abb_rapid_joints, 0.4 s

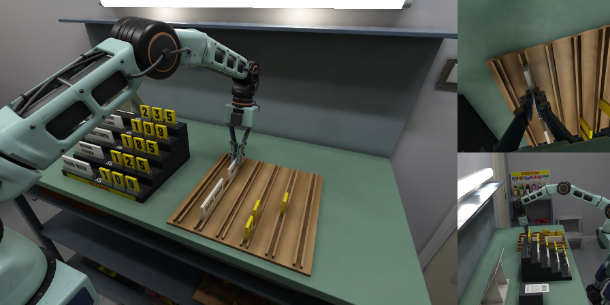R joints 17 59 5 54 -8 79 -10, 612 -165 65, -21 -1 -98, -1 -100 1, 7. Torso joints 372. Base. Camera -7 -391 505, 78 32 -53, 39 -92 1
MoveAbsJ [16.8,59.0,5.5,54.0,-8.1,79.1,-10.5], vmax, fine, tool0;
g_MoveTo 6.8;
Set_torso [371.9];
Set_base [0.0,0.0,0.0];

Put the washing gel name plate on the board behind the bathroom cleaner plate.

MoveAbsJ [16.3,55.5,5.4,54.3,-7.2,82.4,-8.5], vmax, fine, tool0;
g_MoveTo 0.0;
Set_base [-0.1,-0.2,0.0];
